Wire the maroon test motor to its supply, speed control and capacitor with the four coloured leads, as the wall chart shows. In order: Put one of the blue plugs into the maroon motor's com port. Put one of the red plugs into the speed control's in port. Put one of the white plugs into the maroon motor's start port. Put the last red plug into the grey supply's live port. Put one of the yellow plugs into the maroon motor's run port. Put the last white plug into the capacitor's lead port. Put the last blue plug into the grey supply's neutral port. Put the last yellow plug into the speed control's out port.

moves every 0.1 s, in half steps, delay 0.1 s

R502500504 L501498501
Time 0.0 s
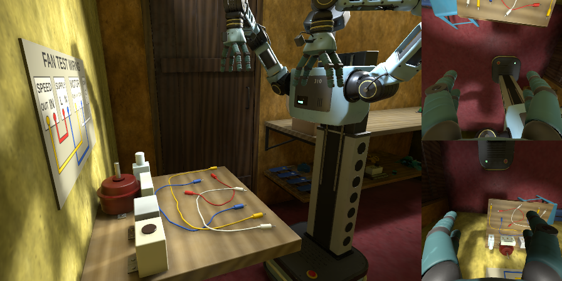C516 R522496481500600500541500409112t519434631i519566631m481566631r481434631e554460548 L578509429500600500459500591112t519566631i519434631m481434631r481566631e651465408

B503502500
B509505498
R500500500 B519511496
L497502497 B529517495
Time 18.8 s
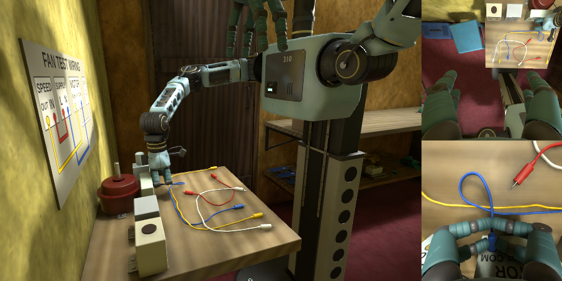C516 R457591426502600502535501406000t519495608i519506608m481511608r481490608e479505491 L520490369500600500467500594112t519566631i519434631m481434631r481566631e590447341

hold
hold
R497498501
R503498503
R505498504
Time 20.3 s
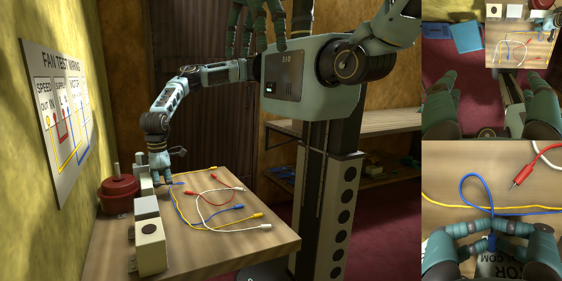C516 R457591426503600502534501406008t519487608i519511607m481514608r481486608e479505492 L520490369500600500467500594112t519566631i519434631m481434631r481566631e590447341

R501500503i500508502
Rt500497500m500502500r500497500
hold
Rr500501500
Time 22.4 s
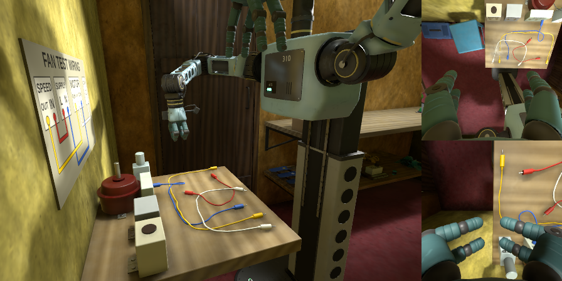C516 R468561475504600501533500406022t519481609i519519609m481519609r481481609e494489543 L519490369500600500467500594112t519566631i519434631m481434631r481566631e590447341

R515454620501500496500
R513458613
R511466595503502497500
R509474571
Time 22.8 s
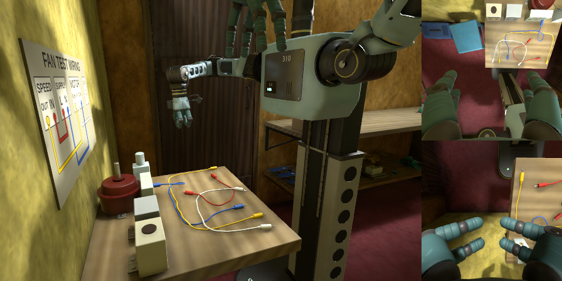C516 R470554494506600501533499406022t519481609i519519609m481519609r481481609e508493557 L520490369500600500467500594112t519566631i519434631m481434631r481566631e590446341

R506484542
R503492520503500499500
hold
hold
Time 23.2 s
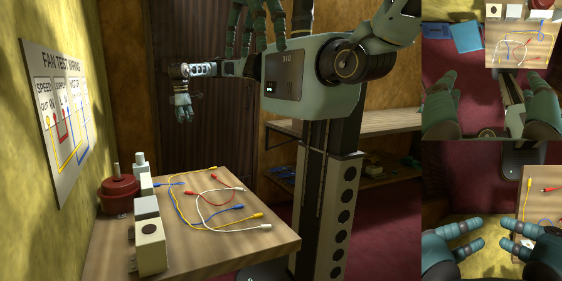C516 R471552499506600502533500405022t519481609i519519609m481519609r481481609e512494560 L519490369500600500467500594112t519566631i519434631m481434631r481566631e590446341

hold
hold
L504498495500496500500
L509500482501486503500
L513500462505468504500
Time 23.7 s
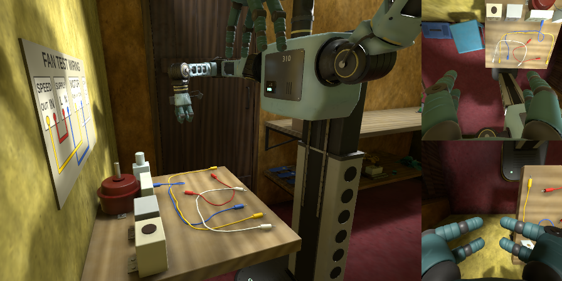C516 R471552499506600502533500405022t519481609i519519609m481519609r481481609e512494560 L520490368500600500465500594112t519566631i519434631m481434631r481566631e591447341

L522504444511450506500
L530510428515432505500e555542470
L538522416521418505500e563560465
L542536415527406501500
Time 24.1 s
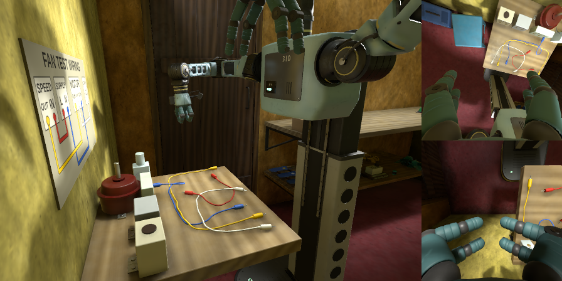C516 R471552499506600502533500405022t519481609i519519609m481519609r481481609e512494560 L523491358495600508435491575112t519566631i519434631m481434631r481566631e599454336

L542554423535398497500
R502498501 L536572440542396489500
L521590465547398480500e526634450
L504604499550406471500e498642453
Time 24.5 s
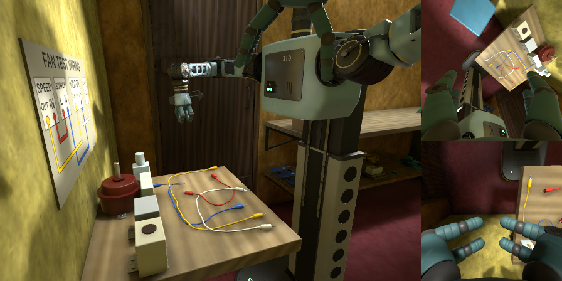C516 R471552499506600502533500405022t519481609i519519609m481519609r481481609e512494560 L529502347488596527404482522112t519566631i519434631m481434631r481566631e608473328

L482610534549414462500e463644453
L457610561543418451500e428642462
L433602587533422444500e392630470
L420592608517428438500e362610483
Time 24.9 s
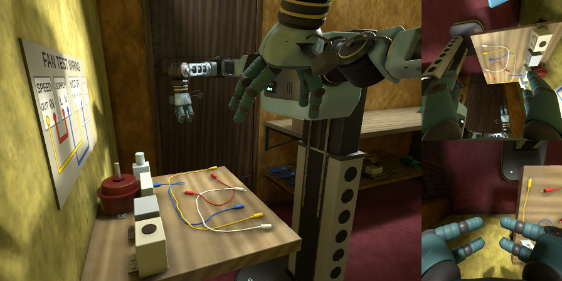C516 R471552499506600502533500405022t519481609i519519609m481519609r481481609e512494560 L523520354493588547405508471112t519566631i519434631m481434631r481566631e599497321

L417580628502436439500e346580499
L423566640484442442500e334548514
L437556643470446447500e336518527
L451550633458450458500e343488538
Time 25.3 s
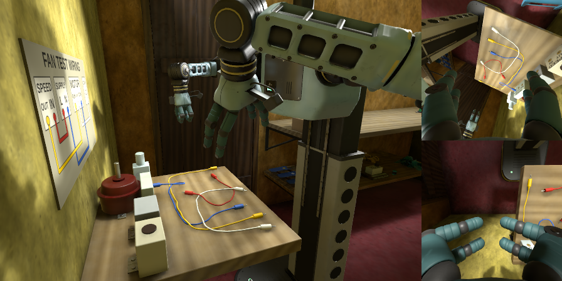C516 R471552499506600503533500405022t519481609i519519609m481519609r481481609e512494560 L510533376509589544429537440112t519566631i519434631m481434631r481566631e572507322

L466544615447454469500e360466544
L476540593443456480500e377454550
L482534570444460491500e397450551
L487530550449464499500e417448549
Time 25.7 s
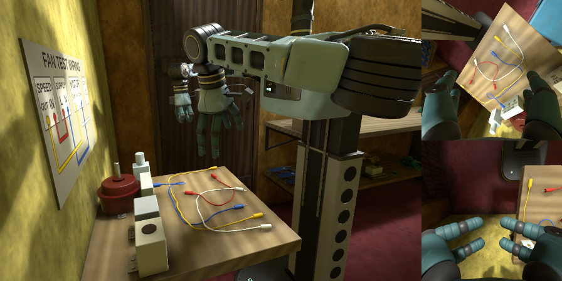C516 R471552499506600502533500405022t519481609i519519609m481519609r481481609e512494560 L505541394515597517453523415112t519566631i519434631m481434631r481566631e550501330

L491524533456470504500e439456542
L495518520466476505500e456466533
L497510509479484505500e472474524
Le488490511
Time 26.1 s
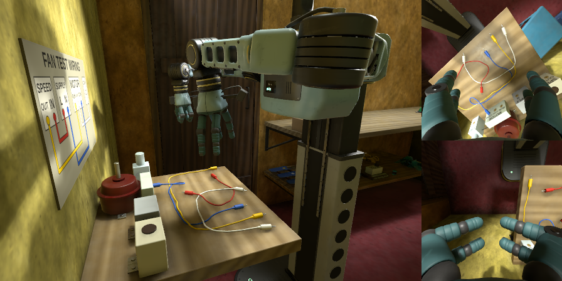C516 R471552499506600502533500405022t519481609i519519609m481519609r481481609e512494560 L503544398513599497467502406112t519566631i519434631m481434631r481566631e541495337

L502500501497498503500
hold
hold
L503500499500500500500
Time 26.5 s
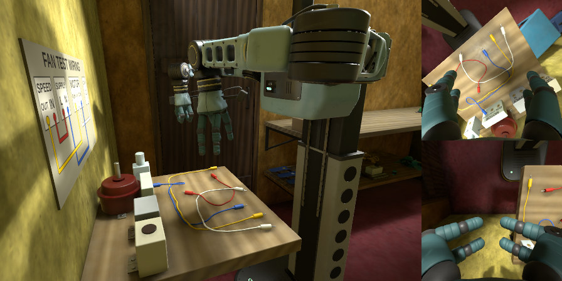C516 R471552499506600502533500405022t519481609i519519609m481519609r481481609e512494560 L503544398511599496467500405112t519566631i519434631m481434631r481566631e540494337

hold
Lt500490500i500510500m500510500r500490500
Lt500488500i500512500m500512500r500488500
Lt500489500i500511500m500511500r500489500
Lt500489500i500511500m500511500r500489500
Lt500489499i500511500m500511500r500489500
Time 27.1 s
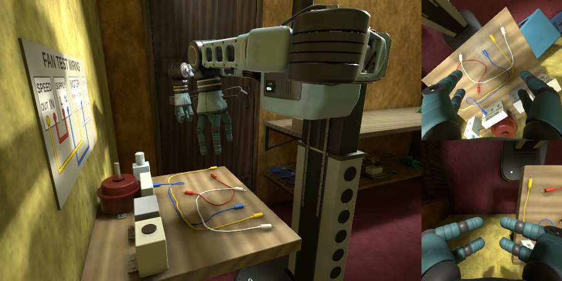C516 R471552499506600502533500405022t519481609i519519609m481519609r481481609e512494560 L503544398512599496467500405092t519553631i519446631m481446631r481554631e540494337

Lt500489494i500511496m500511496r500489496
Lt500488487i500511490m500511490r500489490
Lt500485483i500515484m500515484r500485484
Lt500487486i500514484m500514484r500486484
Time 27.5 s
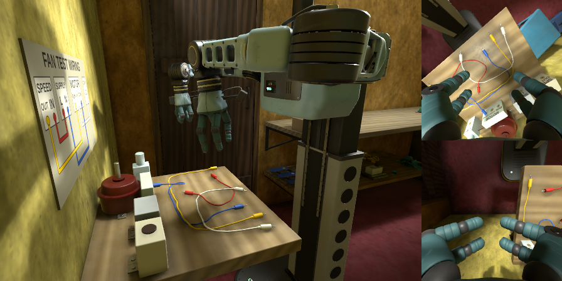C516 R471552499506600502533500405022t519481609i519519609m481519609r481481609e512494560 L503544398512599496467500405062t519537622i519460626m481460626r481540626e540494337

Lt500490490i500511487m500511487r500489487
Lt500492495i500509491m500509491r500491491
Lt500492497i500508495m500508495r500492495
Lt500497499i500508498m500508498r500492498
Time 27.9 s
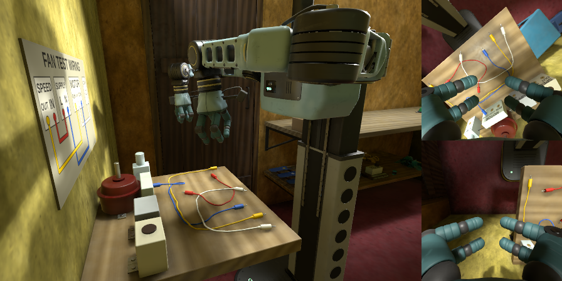C516 R471552499506600502533500405022t519481609i519519609m481519609r481481609e512494560 L503544398512599496467500405033t519523610i519474610m481474610r481526610e540494337

Lt500497499i500504499m500503499r500496499
Lt500498499i500503498m500503498r500497498
Lt500499500i500502500m500502500r500498500
L502502501t500499499i500504498m500504498r500496498
L498512506t500496498i500507497m500507497r500493497
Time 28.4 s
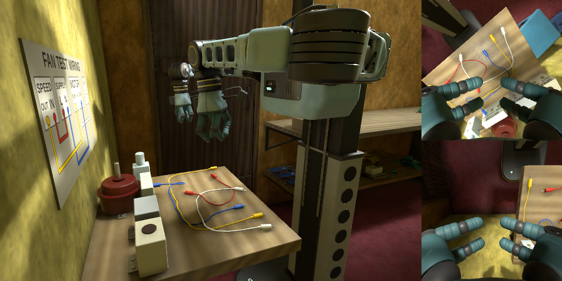C516 R471552499506600502533500405022t519481609i519519609m481519609r481481609e512494560 L503544398512599496467500405023t519519609i519481609m481481609r481519609e540494337

L491526514t500500501i500500501m500500501r500500501
L480548527
L472570539
L464588549
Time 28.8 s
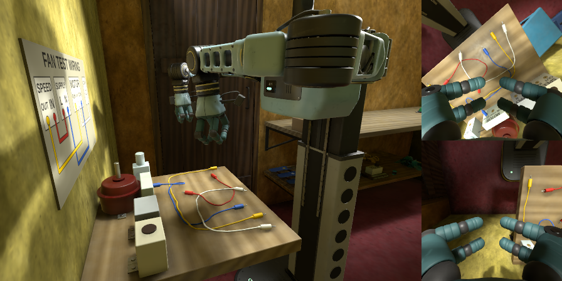C516 R471552499506600502533500405022t519481609i519519609m481519609r481481609e512494560 L501548400512599496467500405019t519518609i519483608m481483608r481517608e538496339

L462598554i500499500m500499500r500501500
L459602556
L459604556
L460602554
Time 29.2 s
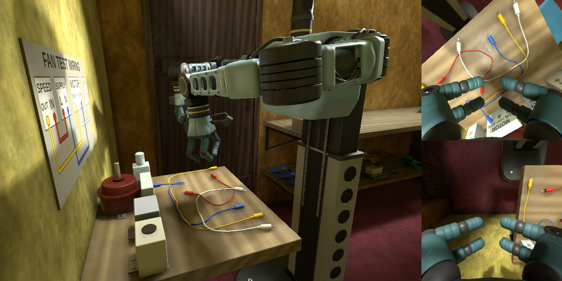C516 R470552499506600502533500405022t519481609i519519609m481519609r481481609e512494560 L494566410513599496468500405022t519519609i519481609m481481609r481519609e529505351

L464600549
L470594543
L476582532
L486562523
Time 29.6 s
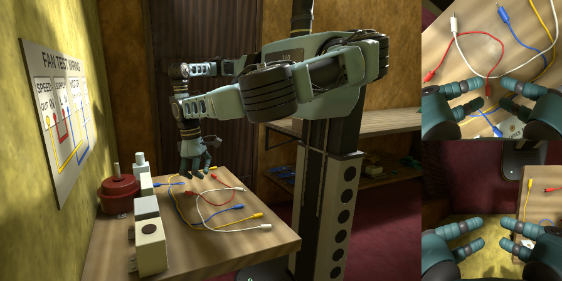C516 R470552499506600502533500405022t519481609i519519609m481519609r481481609e512494560 L488581417513599496468500405022t519519609i519481609m481481609r481519609e526511359

L492540512
L496520505
hold
hold
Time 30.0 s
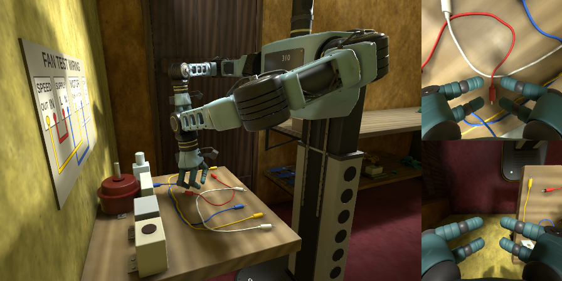C516 R471552499506600502533500405022t519481609i519519609m481519609r481481609e512494560 L485590420512599496467500405022t519519609i519481609m481481609r481519609e525516364

L503500499
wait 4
L504498499
hold
hold
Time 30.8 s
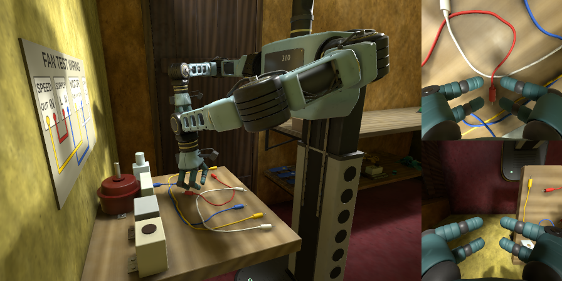C516 R471552499506600502533500405022t519481609i519519609m481519609r481481609e512494560 L486590420512599496468500405022t519519609i519481609m481481609r481519609e525516364

hold
L501508498
L497520497
L496530499
L496534499
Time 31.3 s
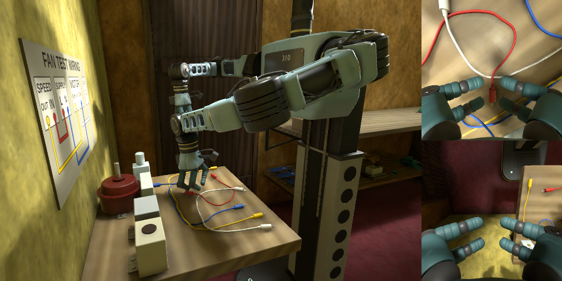C516 R471552499506600502533500405022t519481609i519519609m481519609r481481609e512494560 L485592420512599496467500405022t519519609i519481609m481481609r481519609e525517365

L498532499
L501526498
L503516499
hold
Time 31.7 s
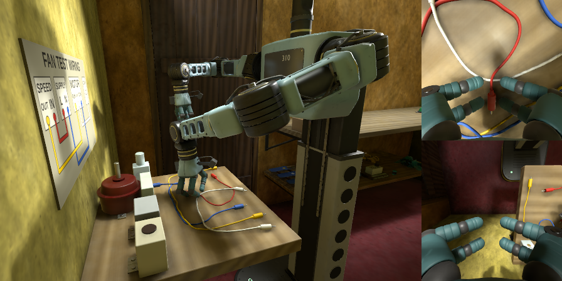C516 R471552499506600502533500405022t519481609i519519609m481519609r481481609e512494560 L484597420512599496467500405022t519519609i519481609m481481609r481519609e525519366

hold
hold
Lt500495500i500505500m500504501r500496501
hold
Lt500495500i500505500m500504501r500496501
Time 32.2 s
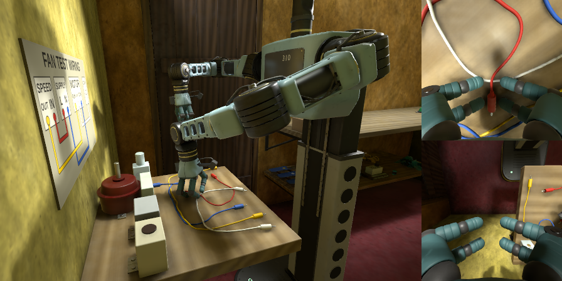C516 R471552499506600502533500405022t519481609i519519609m481519609r481481609e512494560 L484597420511599496467500405017t519517609i519483609m481483608r481517608e525519366

Lt500495500i500505500m500504501r500496501
Lt500495500i500505500m500504501r500496501
Lt500495500i500505500m500504501r500496501
Lt500495500i500505500m500498501r500501501
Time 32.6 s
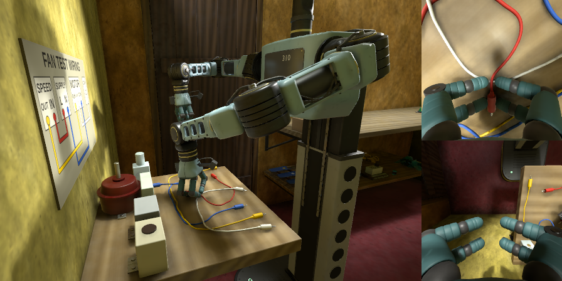C516 R471552499506600502533500405022t519481609i519519609m481519609r481481609e512494560 L484597420511599496467500405005t519510609i519489609m481487608r481513608e525519366

Lt500495500i500505500m500498501
Lt500495500i500505500
Lt500495500i500505500r500502501
Lt500499499i500506499
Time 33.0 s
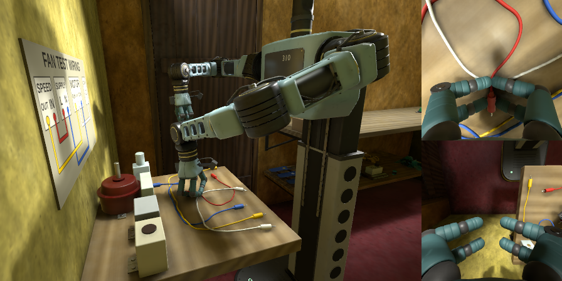C516 R471552499506600502533500405022t519481609i519519609m481519609r481481609e512494560 L484597420511599496467500405000t519506610i519493610m481487608r481513608e525519366

Lt500496497i500505496m500504499r500496499
Lt500491492i500512489m500511493r500488493
Lt500487488i500518482m500517486r500482486
Lt500486487i500519481m500517485r500483485
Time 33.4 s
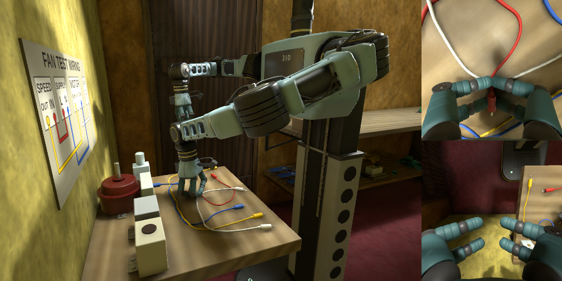C516 R471552499506600502533500405022t519481609i519519609m481519609r481481609e512494560 L484597420511599496467500405000t519506610i519494609m481488608r481511608e525519366

Lt500487488r500484486
L503500499i500518482m500516486
L504490495500498500500
L503476491
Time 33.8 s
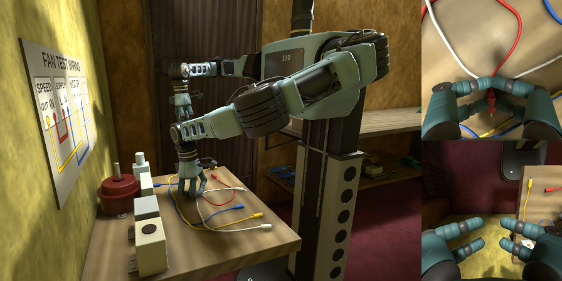C516 R471552499506600502533500405022t519481609i519519609m481519609r481481609e512494560 L485597420511599496468500405000t519505609i519494609m481489607r481511607e525519366

L503456484500494500500
L504438478500494500500
L506432466500488500500
L509434450500482500500
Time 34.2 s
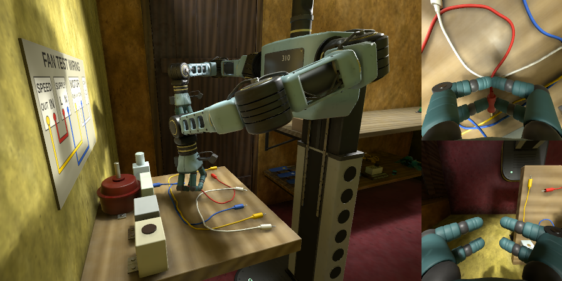C516 R471552499506600502533500405022t519481609i519519609m481519609r481481609e512494560 L485589417511599496471500404000t519505609i519494609m481489607r481511607e526515361

L515452427500474500500
L520472407500468500500
L527492393500464500500e553482417
L528502389499460502500
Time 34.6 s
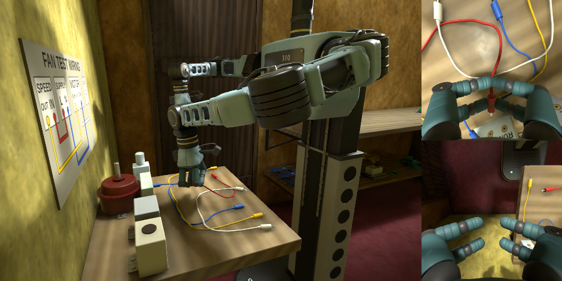C516 R471552499506600502533500405022t519481609i519519609m481519609r481481609e512494560 L487583403511599499488500401000t519505609i519494609m481489607r481511607e532511349

L527508387499460502500
L527510387499460502500
L525510386500460500500
L522510389500460500500
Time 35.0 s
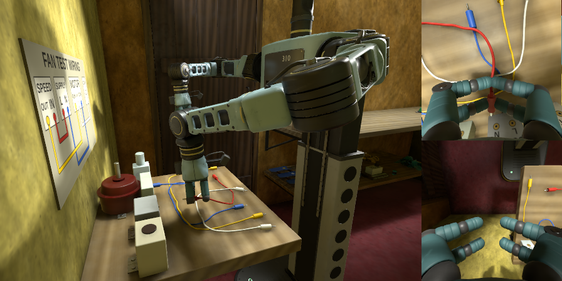C516 R471552499506600502533500405022t519481609i519519609m481519609r481481609e513494560 L492584384510600501512500401000t519505609i519494609m481489607r481511607e544510336

L509514397500464500500
L493520411499470502500
L478526431497480501500
L466530452
